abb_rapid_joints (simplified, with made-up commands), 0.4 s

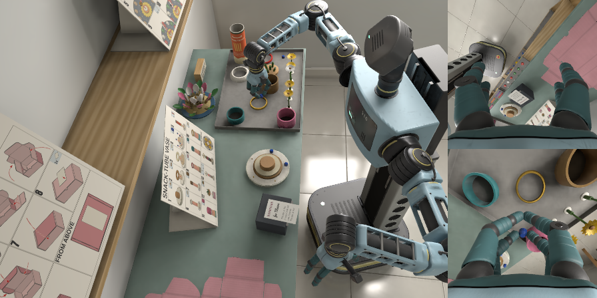R joints 73 91 -75 119 -91 89 7, 375 -394 140, 0 -1 -100, -93 -37 0, 0, tips 19 -5 131, 19 8 130, -19 15 131, -19 -14 131. L joints 116 88 -88 108 -80 115 39, 369 428 297, 0 0 -100, 96 28 0, 112, tips 19 66 131, 19 -66 131, -19 -66 131, -19 66 131. Torso joints 658. Base. Camera 579 726 1362, 0 -58 -81, -97 19 -14
T_ROB_R: MoveAbsJ [73.5,91.3,-74.8,119.5,-90.7,88.9,6.8], v10, fine, tool0;
T_ROB_R: g_MoveTo 0.0;
T_ROB_R: Set_thumb [18.9,-4.7,130.6];
T_ROB_R: Set_index [18.6,8.4,130.5];
T_ROB_R: Set_middle [-18.6,14.9,130.5];
T_ROB_R: Set_ring [-18.6,-13.6,131.0];
T_ROB_L: MoveAbsJ [115.5,87.8,-88.5,108.4,-79.9,115.2,38.9], v10, fine, tool0;
T_ROB_L: g_MoveTo 111.7;
T_ROB_L: Set_thumb [18.6,66.1,131.0];
T_ROB_L: Set_index [18.6,-66.1,131.0];
T_ROB_L: Set_middle [-18.6,-66.1,131.0];
T_ROB_L: Set_ring [-18.6,66.1,131.0];
Set_torso [658.4];
Set_base [0.0,0.0,0.0];

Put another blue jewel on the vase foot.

T_ROB_R: MoveAbsJ [72.3,68.8,-74.9,114.5,-96.6,91.0,15.8], v300, fine, tool0;
T_ROB_R: Set_thumb [18.9,-1.8,129.4];
T_ROB_R: Set_index [18.6,4.7,129.0];
T_ROB_R: Set_middle [-18.6,10.3,128.8];
T_ROB_R: Set_ring [-18.6,-8.6,129.2];
T_ROB_L: MoveAbsJ [115.5,87.8,-88.4,108.4,-79.9,115.3,38.9], v10, fine, tool0;
Set_base [0.0,0.1,0.0];
